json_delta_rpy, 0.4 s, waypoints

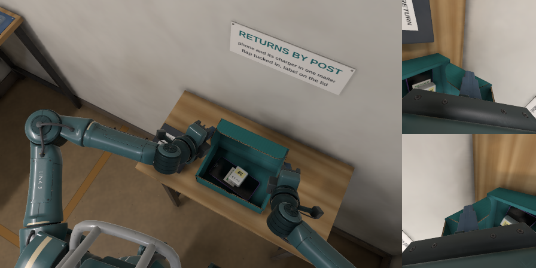R 501 -220 165, 80 9 -60, -59 -7 -80, 0. L 528 13 168, 76 -25 -60, 57 -19 80, 0. Base. Camera 166 -141 1055, 35 19 -92, 38 -93 -4

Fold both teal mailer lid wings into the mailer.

{"right": {"position": {"x": 7.9, "y": 2.2, "z": -3.2}, "rotation": {"roll": -0.3, "pitch": 0.3, "yaw": 14.2}}, "left": {"position": {"x": 6.3, "y": -4.8, "z": -3.0}, "rotation": {"roll": 0.1, "pitch": 0.1, "yaw": -14.8}}, "base": {"forward": -0.2, "left": 0.0, "turn_left": 0.0}}
